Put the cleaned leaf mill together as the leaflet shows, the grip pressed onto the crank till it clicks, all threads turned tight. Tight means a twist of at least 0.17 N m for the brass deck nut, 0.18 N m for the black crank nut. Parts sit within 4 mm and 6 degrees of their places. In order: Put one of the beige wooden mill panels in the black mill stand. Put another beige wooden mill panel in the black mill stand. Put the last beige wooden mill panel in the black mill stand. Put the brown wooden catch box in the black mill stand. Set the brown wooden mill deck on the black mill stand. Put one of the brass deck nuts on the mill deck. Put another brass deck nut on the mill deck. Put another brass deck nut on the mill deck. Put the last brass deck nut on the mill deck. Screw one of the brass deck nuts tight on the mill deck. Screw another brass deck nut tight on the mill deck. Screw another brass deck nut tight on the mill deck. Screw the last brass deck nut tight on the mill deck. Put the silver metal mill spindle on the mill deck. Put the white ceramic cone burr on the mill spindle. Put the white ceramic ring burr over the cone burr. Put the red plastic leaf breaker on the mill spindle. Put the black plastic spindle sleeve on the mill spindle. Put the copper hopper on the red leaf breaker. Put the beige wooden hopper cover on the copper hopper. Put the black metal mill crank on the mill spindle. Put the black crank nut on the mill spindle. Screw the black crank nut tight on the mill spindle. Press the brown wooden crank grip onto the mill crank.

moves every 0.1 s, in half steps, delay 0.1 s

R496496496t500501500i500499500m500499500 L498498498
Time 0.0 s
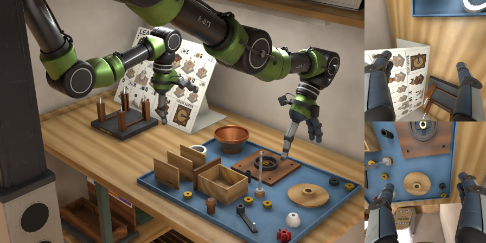C526 R576689596500600500572500569126t500425646i512574647m488574647e529603552 L491689670534588533437548439126t500575645i512426647m488426647e421636602

R492500499502490500500t500509500i500491500m500491500
R486506503502472500500t500512500i500488500m500488500
R473514511504448502500t500511500i500489500m500489500
R458522520506428501500t500510499i500490499m500490499
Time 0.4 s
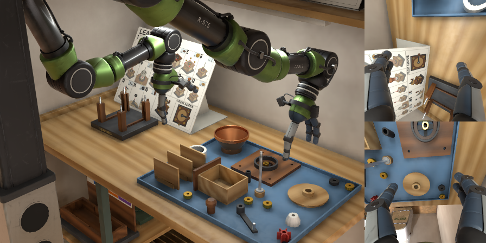C526 R575690597500600501564500577109t500436646i512562647m488562647e528604553 L491689670534588533437548439126t500575645i512426647m488426647e421636602

R440526524506412503500t500511500i500489500m500489500
R424526525506404503500t500511500i500489500m500489500
R414522522504398504500t500512500i500488500m500488500
R404520521504398504500t500511500i500489500m500489500
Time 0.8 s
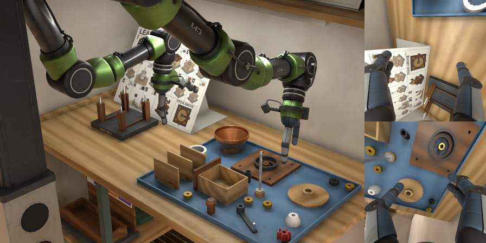C526 R565695601496600504520497598082t500450646i512549647m488549647e517613552 L491689670534588533437548439126t500575645i512426647m488426647e421636602

R397516518504396504500t500511500i500489500m500489500
R393512516504396504500t500511500i500488500m500488500
R389508515502396502500t500512500i500488500m500488500
R387506513502396502500t500512500i500488500m500488500
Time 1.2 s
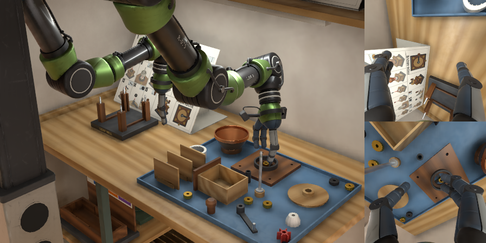C526 R549697604493600503465495593055t500463646i512535647m488535647e502625546 L491689670534588533437548439126t500575645i512426647m488426647e421636602

R382502509502398502500t500512500i500488500m500488500
R380498505502398502500t500509500
R376492504502398502500t500509497i500493498m500493498
R375488500502396500500t500504500i500496500m500496500
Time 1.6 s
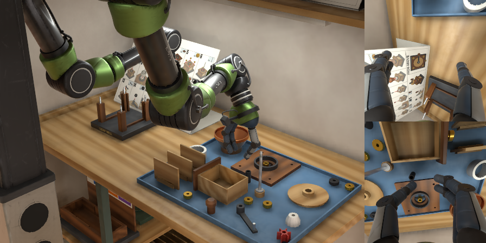C526 R531697606491600499421493561031t500476645i512524647m488524647e489633537 L491689671534588533437548439126t500575645i512426647m488426647e421636602

R373484498502396500500t500508498i500494499m500494499
R373480494502396500500t500517494i500487496m500487496
R370474490504396502500t500503499i500497499m500497499
R370468484504396502500t500495502i500502501m500502501
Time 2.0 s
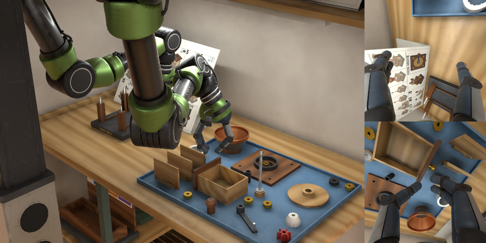C526 R511694606493600495401493509009t500488641i512514644m488514644e479639525 L491689670534588533437548439126t500575645i512426647m488426647e421636602

R371464478504396504500
R373462470506398503500
R388474466506404503500t500498501
R408494462506412503500
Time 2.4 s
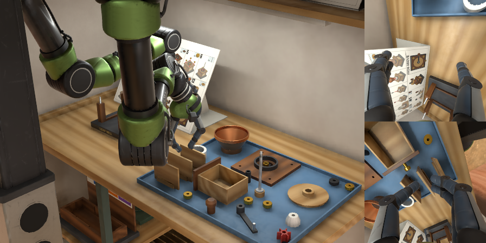C526 R491689602494600494411493455023t500480645i512519646m488519646e474641511 L491689670534588533437548439126t500575645i512426647m488426647e421636603

R437520468504432504500
R464542479502454504500
R485542487502474502500
R493530495
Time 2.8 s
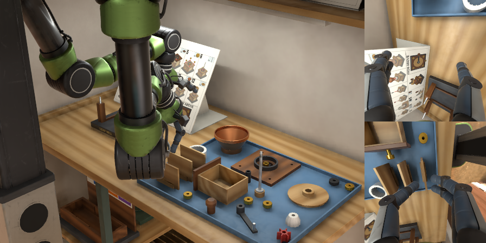C526 R483693599495600494429492430023t500479645i512519646m488519646e474642503 L491689670534588533437548439126t500575645i512426647m488426647e421636603

hold
hold
hold
hold
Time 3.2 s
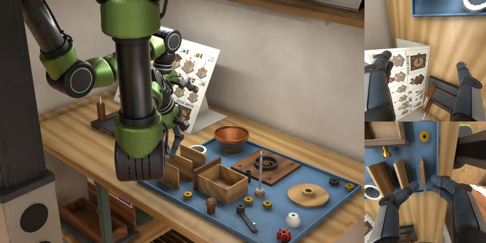C526 R483695598495600495430493429023t500479645i512519646m488519646e474642502 L491689670534588533437548439126t500575645i512426647m488426647e421636603

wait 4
R502506498
R506512497500500502500
R506516497
R504516500
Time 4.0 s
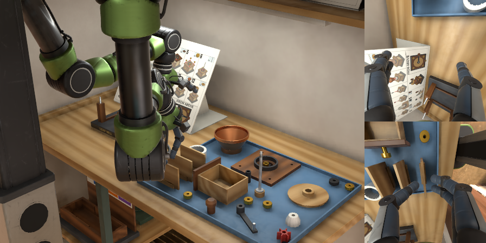C526 R484697598494600494430492429023t500479645i512519646m488519646e474642502 L491689670534588533437548439126t500575645i512426647m488426647e421636603

R502530500
R500542498
R500544498
R498536498t500504500i500497500m500497500
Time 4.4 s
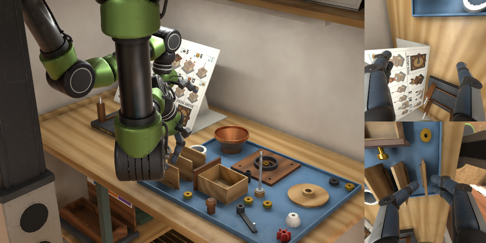C526 R484702598494600494430492429023t500479645i512519646m488519646e474642502 L491689670534588533437548439126t500575645i512426647m488426647e421636603

R498522498t500505500i500496500m500496500
Rt500505500
Rt500505500i500496500m500496500
Rt500505500i500496500m500496500
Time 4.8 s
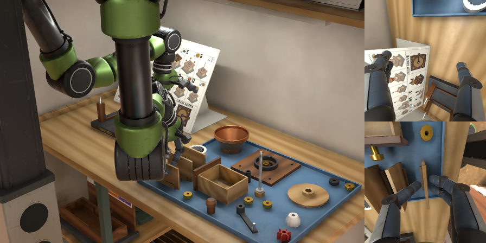C526 R484705598494600495430492429014t500485645i512515646m488515646e474642503 L491689670534588533437548439126t500575645i512426647m488426647e421636603

Rt500505500i500496500m500496500
Rt500505500i500496500m500496500
Rt500505500i500496500m500496500
Rt500505500i500496500m500496500
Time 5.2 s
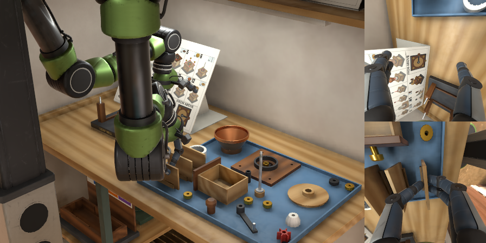C526 R484705598494600495430492429004t500490646i512511646m488511646e474642502 L491689670534588533437548439126t500575645i512426647m488426647e421636603

Rt500501499i500499500m500499500
Rt500511494i500492496m500492496
Rt500522487i500483492m500484492
Rt500528482i500478488m500478488
R500498498i500479489m500479489
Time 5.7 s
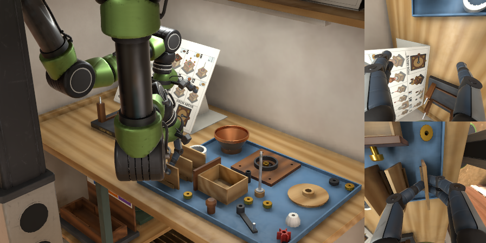C526 R484705598494600495430492429000t500492644i512510646m488510646e474642502 L491689670534588533437548439126t500575645i512426647m488426647e421636603

Rt500526484
hold
hold
R500474498 L492498475499494492500
R502448500 L483496447500488482500
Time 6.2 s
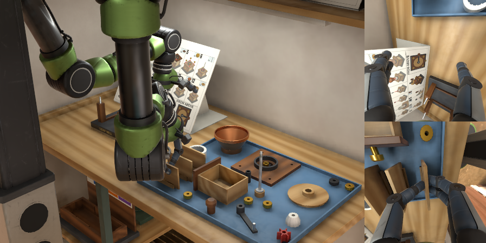C526 R484705598494600494430492429000t500493644i512510646m488510646e474642502 L491689670535588533437548439126t500575645i512426647m488426647e421636602

R515414507 L465488407499478468500
R532390515498500500500 L446476377500470458500
R558374535 L430466356497466450500
R578368557498502502500 L421458345497466448500
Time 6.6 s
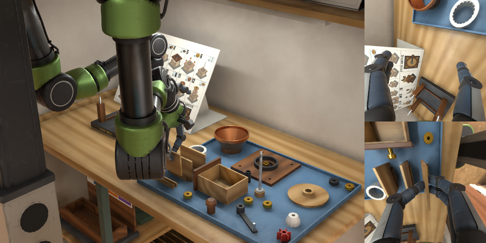C526 R488690601494600494430492429000t500493644i512510646m488510646e474642505 L485686654546580539457558431126t500575645i512426647m488426647e404642586

R592376584498502502500 L415454343495466446500
R599390607496502502500 L413450343493468448500
R595418630 L407448346491468447500
R582448645t500525485i500478489m500478489 L405446348489470447500
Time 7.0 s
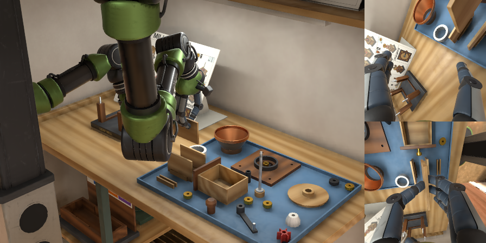C526 R503673616492599493430489430000t500493644i512510646m488510646e479638526 L472679630559567546487564424126t500575645i512426647m488426647e377638562

R552498644498502500500 L404448354487470445500
R518540629 L405448366487472445500
R486568586 L415456391490476453500
R468574541 L432464420492482461500
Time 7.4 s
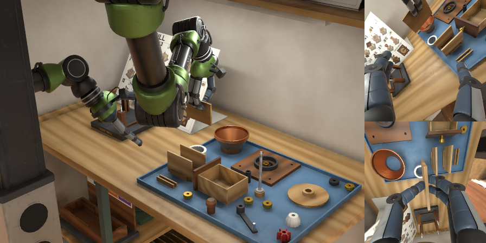C526 R508675636492599491429488430000t500493644i512510646m488510646e483630545 L458671609568553552516558420126t500575645i512426647m488426647e348621544

R469556509 L455478452496488474500
R480534498
hold
hold
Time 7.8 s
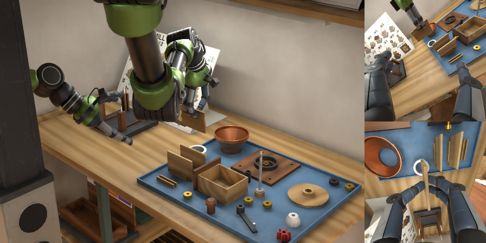C526 R505682638492599491429488430000t500493644i512510646m488510646e482630546 L453668604570546554526554420126t500575645i512426647m488426647e340612541

hold
hold
hold
hold
L499498494
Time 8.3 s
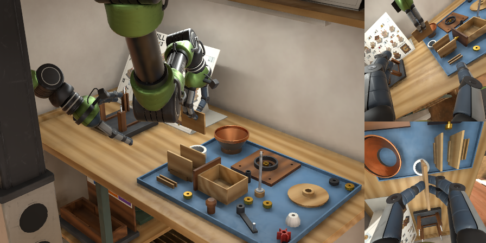C526 R504682638492599492429489430000t500493644i512510646m488510646e482630545 L453669604570546554526554420126t500575645i512426647m488426647e339612541

R500498496 L499498494
L499498494
hold
hold
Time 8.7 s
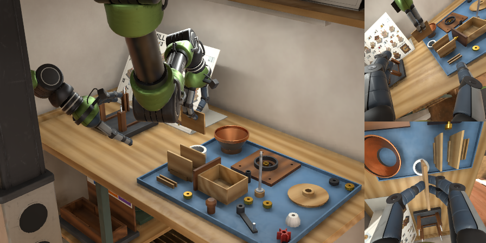C526 R504682638492599492429489430000t500493644i512510646m488510646e481630545 L453669603570546554526554420126t500575645i512426647m488426647e338612542

Rt500524486i500478488m500478488
R500498496
hold
B500502500
B500509501
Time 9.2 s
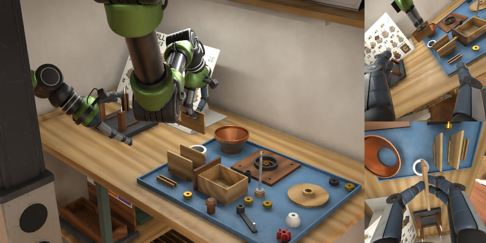C526 R504682638492599492429489430000t500493644i512509646m488509646e481630545 L453668603570546554526554420126t500575645i512426647m488426647e338612542

B500519501
B499529502
B499538502
B499546503
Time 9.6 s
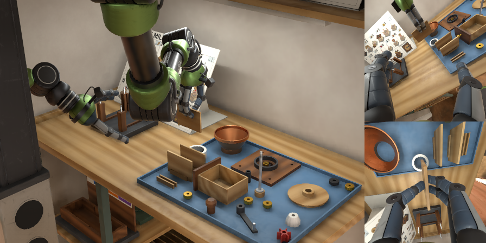C526 R498682644492599492430488430000t500493644i512509646m488509646e473630553 L447668609570546555526554420126t500575645i512426647m488426647e330612549

R494498503500500500500 B499552503
B499557503
B499560504
B499561504
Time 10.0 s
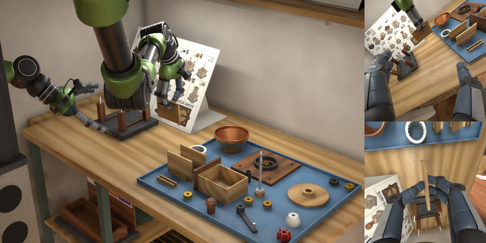C526 R480682661492599492430488429000t500493644i512509646m488509646e456630571 L429668626570546555527554420126t500575645i512426647m488426647e313612566

B499561504
B499559503
B499555503
B499549503
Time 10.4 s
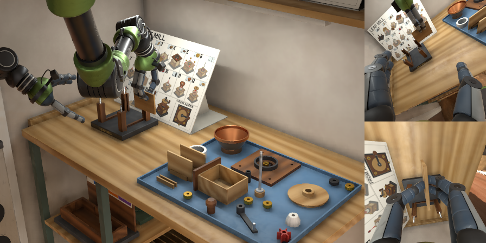C526 R461682680492599492431488429000t500493644i512509646m488509646e438630589 L410669644569546556528554421126t500575645i512426647m488426647e295612582

B499542503
B499534502
B500525502
B500515501
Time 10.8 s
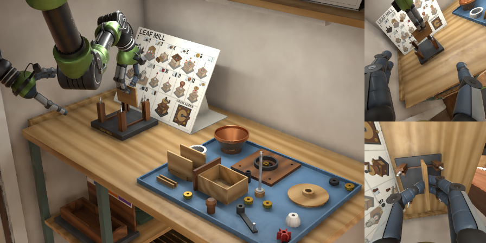C526 R447682693492599491431488428000t500493644i512509646m488509646e427630599 L396669657569546556529554421126t500575645i512426647m488426647e284612593

hold
hold
hold
hold
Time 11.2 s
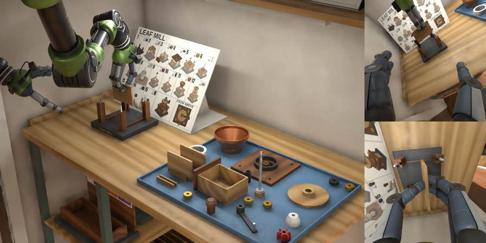C526 R446682694492599492432488428000t500493644i512509646m488509646e426630600 L395668658569546556529554421126t500575645i512426647m488426647e283612594

hold
hold
hold
hold
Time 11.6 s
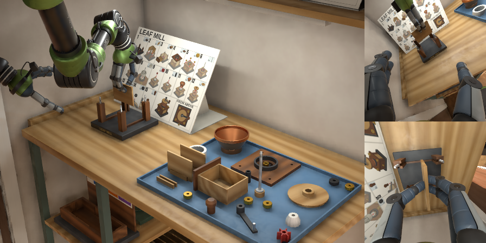C526 R446682694492599492432488428000t500493644i512509646m488509646e426630600 L395669658569546556529554421126t500575645i512426647m488426647e283612593

hold
Rt500523487i500477488m500477488
hold
hold
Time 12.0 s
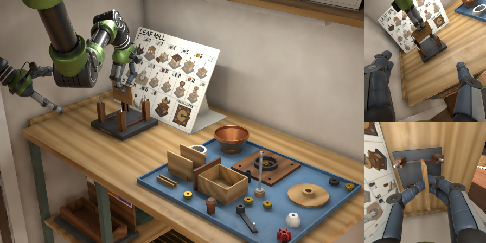C526 R446682694492599492432488428000t500493644i512509646m488509646e426630600 L395668658569546556529554421126t500575645i512426647m488426647e283612593

hold
R512488517
R525476536
R542458558
